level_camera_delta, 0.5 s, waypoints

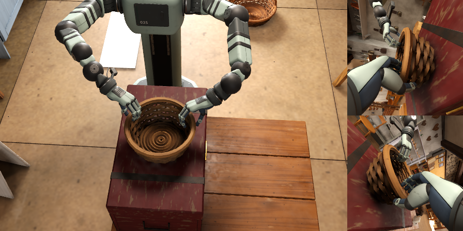R -174 1157 790, 21 92 -34, 83 -35 -43, 36, tips 12 13 105, 19 61 106, 3 62 105, -10 61 102. L 30 1174 762, -22 88 -43, 97 26 2, 35, tips 13 -15 104, 17 -63 105, 4 -62 105, -11 -63 103. Camera 1521, -2 83 56, 100 2 0

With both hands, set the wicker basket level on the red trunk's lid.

R426440538500500500519t501492500i499511500m500511500r500513500 L581440518500501500520t500510500i500490500m500490500r501490499
